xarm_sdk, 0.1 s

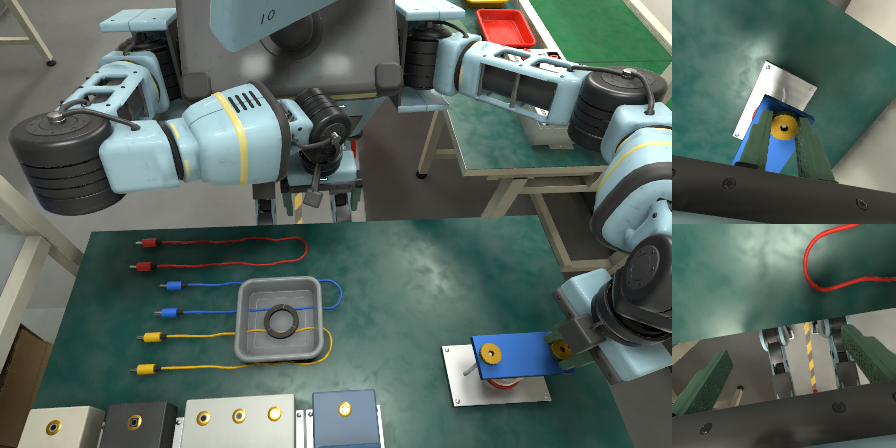R 305 34 48, 0 1 -100, 0 -100 -1, 110. L 628 322 130, 0 -1 -100, 98 19 -1, 24. Base. Camera 739 -3 644, -55 8 -83, 11 99 2
right.set_servo_cartesian([304.7, 33.5, 47.5, -179.6, 0.2, -0.1])
right.set_gripper_position(850)
left.set_servo_cartesian([628.1, 321.9, 129.9, -179.7, 0.3, 101.0])
left.set_gripper_position(185)
base.move(0.0, 0.0, 0.0)

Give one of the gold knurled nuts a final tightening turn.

right.set_servo_cartesian([304.8, 33.3, 47.5, -179.6, 0.2, -0.1])
left.set_servo_cartesian([628.6, 321.0, 129.9, -179.7, 0.3, 96.0])
left.set_gripper_position(0)
